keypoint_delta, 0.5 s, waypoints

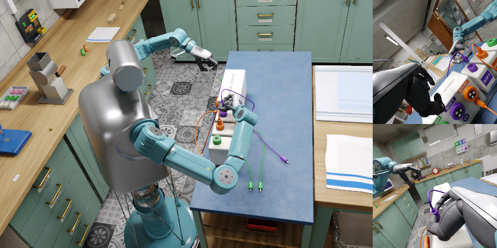R -4 1084 1218, -74 46 48, 52 -4 85, 4, tips 17 33 107, 18 59 108, 7 46 61. L -35 1026 1392, 30 94 -17, -83 34 45, 14, tips 17 -26 106, 17 -68 107, 6 -44 74. Base. Camera 2158, -10 69 71, 99 15 0

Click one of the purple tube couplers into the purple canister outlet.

R499511500501497505496497497t500510495i502489493m500500500 L500500500496502502503499498t500500500i500500500m500500500 B500500500
